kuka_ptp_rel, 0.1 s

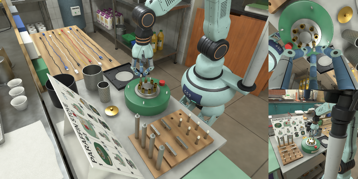R joints 10 1 111 2 58 52, 381 -66 165, 0 0 -100, 46 -89 0, 16, tips 0 -15 146, 14 8 146, -14 8 146. Torso joints 216. Base. Camera 789 478 627, -43 -64 -64, -83 56 0

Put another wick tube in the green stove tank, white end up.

PTP_REL {A1 -2.98, A2 -1.12, A3 -0.38, A4 -0.63, A5 1.40, A6 2.35}
GRIP(18.0)
SET_thumb({thumb_x 0.0, thumb_y -1.1, thumb_z 0.0})
SET_middle({middle_x -1.1, middle_y 0.6, middle_z 0.6})
